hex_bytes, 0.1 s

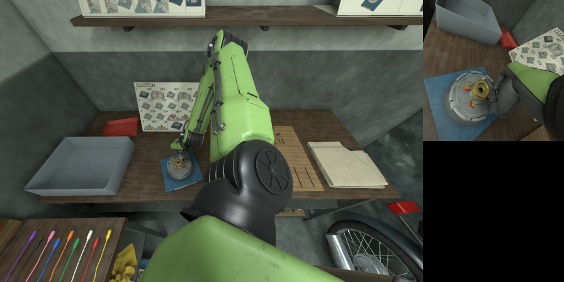R -149 609 374, 7 100 -4, -82 8 56, 5, tips 17 33 106, 18 61 108, 6 43 74, -10 40 66. Base. Head -66 52. Camera 704, 0 79 61, 100 0 0

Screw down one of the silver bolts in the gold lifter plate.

80680B7F37EC829734F3C800800800800800800800800800800800800800800800800800
